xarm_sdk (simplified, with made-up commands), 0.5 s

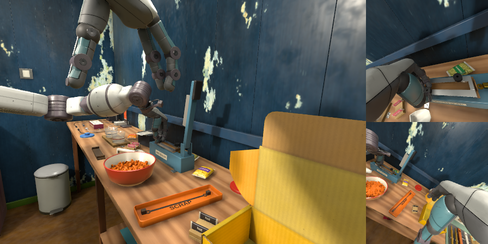R 577 -353 359, 0 0 -100, 100 0 0, 119, tips 21 -14 152, 30 130 154, 6 130 155. L 896 118 99, -1 0 -100, -87 -50 1, 12, tips 21 -41 152, 33 -74 154, 9 -73 154. Base. Camera 472 -652 345, 58 79 -18, 81 -59 2
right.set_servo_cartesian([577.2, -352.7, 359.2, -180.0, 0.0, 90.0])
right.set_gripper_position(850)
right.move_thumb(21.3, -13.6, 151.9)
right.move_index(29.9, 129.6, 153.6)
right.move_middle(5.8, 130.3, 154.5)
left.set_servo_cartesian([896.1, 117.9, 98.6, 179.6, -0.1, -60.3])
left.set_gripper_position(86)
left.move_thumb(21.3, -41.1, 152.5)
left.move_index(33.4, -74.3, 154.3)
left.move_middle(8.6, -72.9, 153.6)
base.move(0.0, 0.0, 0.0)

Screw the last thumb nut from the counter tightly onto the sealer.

right.set_servo_cartesian([577.4, -352.5, 359.2, -180.0, 0.0, 90.0])
right.move_thumb(21.2, -13.5, 151.9)
left.set_servo_cartesian([896.9, 119.1, 99.9, 179.9, -0.3, -88.2])
left.set_gripper_position(0)
left.move_thumb(25.0, -71.4, 140.2)
left.move_index(31.4, -60.1, 149.0)
left.move_middle(7.7, -60.6, 148.1)
